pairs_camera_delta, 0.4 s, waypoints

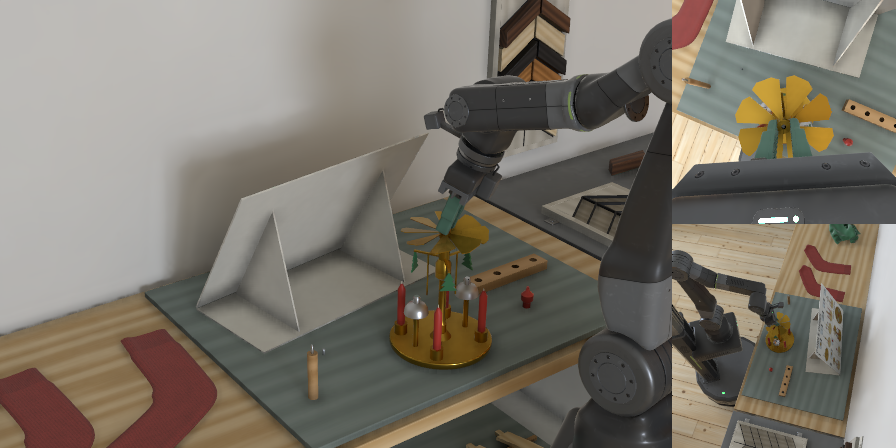R 176 -2 1715, -30 78 56, 47 -39 79, 16. Camera 1806, -1 -90 -44

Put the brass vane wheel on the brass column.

position x=+1 y=+9 z=+4 rotation rx=+0.1 ry=+0.0 rz=+0.0 grip=-16
